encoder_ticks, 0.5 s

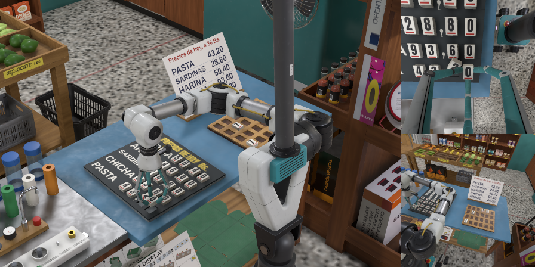R joints 92 -3 -81 90 -96 100 120, 401 196 54, 0 -1 -100, -88 48 0, 29, tips 0 -21 200, 18 11 200, -18 10 200. Torso joints 256. Base. Camera -830 1106 1383, 60 -56 -57, -67 -74 1
3091,2019,1128,3067,958,3183,3412,29,0,-21,200,18,11,200,-18,10,200,256,0,0,2048

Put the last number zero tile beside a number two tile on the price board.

3084,2009,1125,3060,952,3172,3426,14,0,-14,198,8,3,196,-12,6,198,256,0,0,2048
